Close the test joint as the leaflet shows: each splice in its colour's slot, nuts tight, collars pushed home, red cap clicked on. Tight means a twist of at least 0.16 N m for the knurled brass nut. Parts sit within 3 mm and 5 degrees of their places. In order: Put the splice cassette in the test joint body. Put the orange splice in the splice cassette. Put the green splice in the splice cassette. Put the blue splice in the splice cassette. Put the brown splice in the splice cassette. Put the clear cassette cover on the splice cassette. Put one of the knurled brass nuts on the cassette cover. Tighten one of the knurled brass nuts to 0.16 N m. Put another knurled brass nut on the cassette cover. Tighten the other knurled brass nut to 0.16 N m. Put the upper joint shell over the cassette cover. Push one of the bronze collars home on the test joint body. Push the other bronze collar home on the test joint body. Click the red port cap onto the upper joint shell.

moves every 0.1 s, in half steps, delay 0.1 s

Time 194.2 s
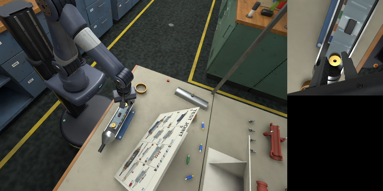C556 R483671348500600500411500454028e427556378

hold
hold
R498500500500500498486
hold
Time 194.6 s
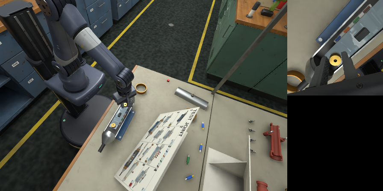C556 R483671348500600501421501439028e427556378

hold
hold
R500498500500512500500
R500498500500552500500
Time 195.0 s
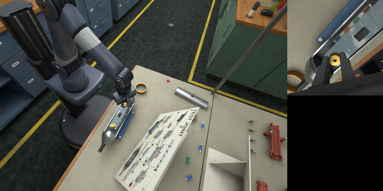C556 R483671348501600500420501440021e427556379

R500500500500590500490
R500500500502608500500
R500498498502610500500
R500498498502610502500
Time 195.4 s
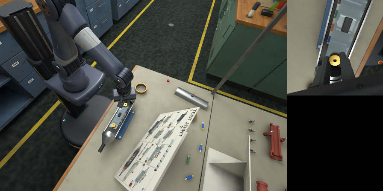C556 R483671348501600500400501502021e427556379

R498500498502612502500
R498498500500610500500
R498498500500612500500
R498498500500610502500
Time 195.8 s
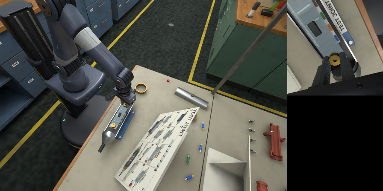C556 R483671348501600500434500575021e427556379

R498498500502612502500
R498500500502612500500
R498500500502612500500
R498500500502610500500
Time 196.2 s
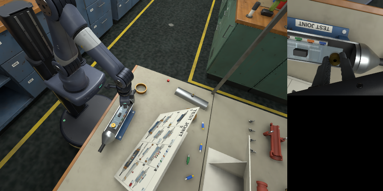C556 R483671348501600500512500599021e427556378

R498498500502612500500
R498498500502612500500
R498500500502610500500
R498500500502610500500
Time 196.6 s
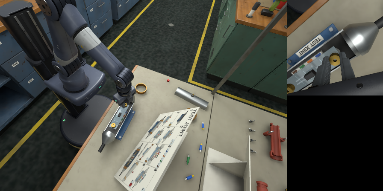C556 R483671348501600500582500558021e427556378

R498500500502612500500
R498500502502612500500
R498498502502612500500
R498498502502610500500
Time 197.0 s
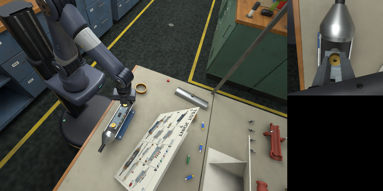C556 R483671348500600500597500478021e427556378

R500498502502610500500
R500498502502610500500
R500498500502612500500
R500498500502612500500
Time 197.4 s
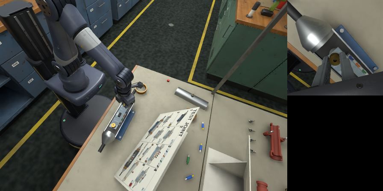C556 R483671348500600500549500413021e428556378

R500498500502602500500
R500498500502562500500
hold
hold
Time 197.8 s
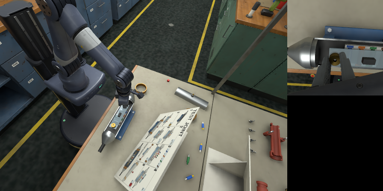C556 R483671348500600500493500400021e428556378

hold
hold
hold
hold
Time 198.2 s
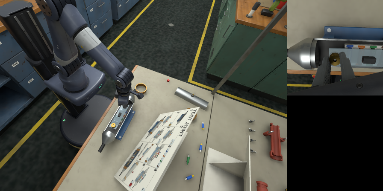C556 R483671348500600500493500400021e428556378

R500498500500500500510
R500498500500500498507
hold
R498500500
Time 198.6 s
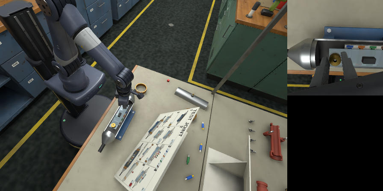C556 R483671348501600500493500400028e427556379

R498500500500492500500
R498500500500454500500
R498500500500412500500
R500500500500394500500
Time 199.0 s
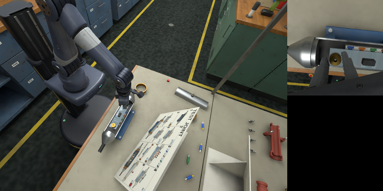C556 R483671348501600500517500401028e427556378

R500498498500390500500
R498498498500388500500
R498500500500390500500
R498500500500390500500
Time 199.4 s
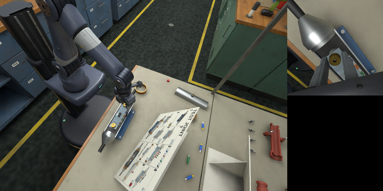C556 R483671348501600501584500445028e428556378

R498500500500388498500
R498498500500388498500
R500498500500388500500
R500498498498390500500
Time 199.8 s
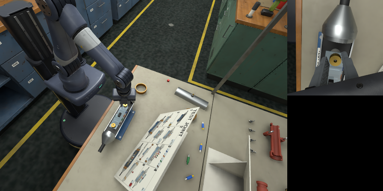C556 R483671348501600501597499526028e427556378

R498500498500388500500
R498500500500390500500
R500500500500390498500
R498498500500388498500
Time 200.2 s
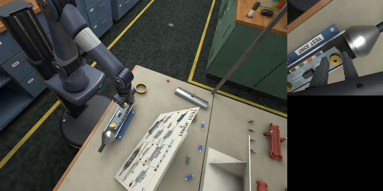C556 R483671348500600501545499589028e428556378

R498498500500390500500
R498500500498390500500
R500500500498388500500
R500498500500390500500
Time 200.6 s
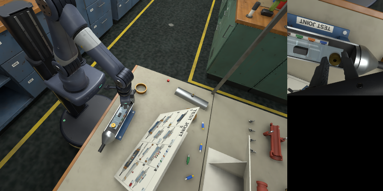C556 R483671348500600500464500593028e428556378

R500498500500390500500
R498500498500390498500
R498500498500388498500
R498498500500388500500
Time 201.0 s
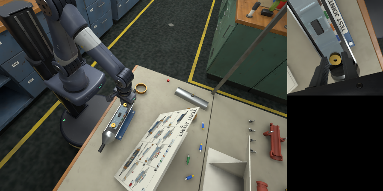C556 R483671348501600501407500536028e427556378

R498498500500390500500
R498500500500390498500
R498500500500396498500
R500498500500434500500
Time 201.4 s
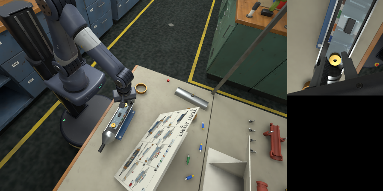C556 R483671348501600501410501456028e427556378

R500498498
hold
R498500500500500500486
hold
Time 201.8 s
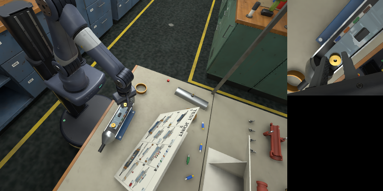C556 R483671348500600501420501439028e428556378

hold
hold
R500500500500508498500
R500500500500548500500
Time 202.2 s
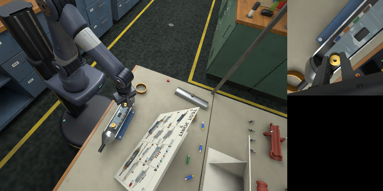C556 R483671348500600501420501440021e427556378

R500500500500588500490
R500500500500606500500
R500500500500610500500
R500500500500612500500
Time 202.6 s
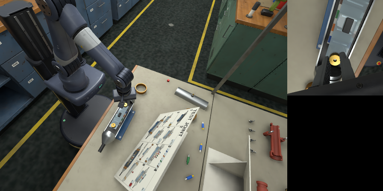C556 R483671348501600500400501500021e427556378

R498500500500612500500
R498500500502612500500
R498500500502612500500
R498500500502612502500
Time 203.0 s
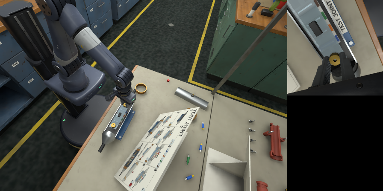C556 R483671348501600500433501574021e427556379

R498500500502610502500
R498500500502610502500
R498500500502610500500
R498500500502612500500
